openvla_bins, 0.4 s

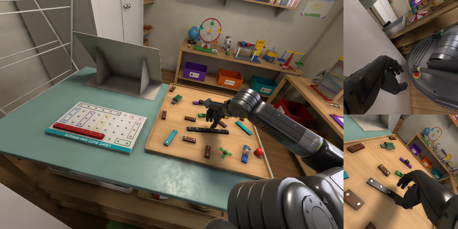R 175 38 641, -13 74 66, -3 -67 74, 31, tips 15 24 124, 24 70 126, 6 70 125, -10 40 66, -21 39 59. L -247 790 289, -5 63 77, 19 76 -62, 31, tips 15 -23 124, 21 -70 126, 4 -70 125, -12 -71 122, -28 -73 109. Base. Head -45 34. Camera 1246, 14 -74 -66

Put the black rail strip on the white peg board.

125 147 143 128 128 128 73 128 129 128 128 125 128 128 126 128 128 128 128 128 128 128 128 128 128 128 128 128 82 128 128 128 128 128 128 128 128 128 128 128 128 128 128 128 128 128 128 128 128
